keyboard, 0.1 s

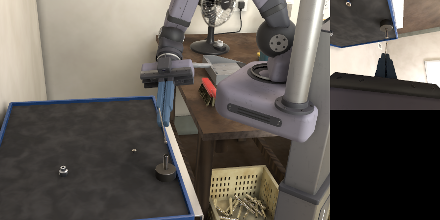R 9 494 903, -6 47 -88, 97 -19 -17, 2. Camera 634, 1 46 89, 100 -3 0

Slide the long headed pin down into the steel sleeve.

> d3 f3 s4 q1 j3 x2
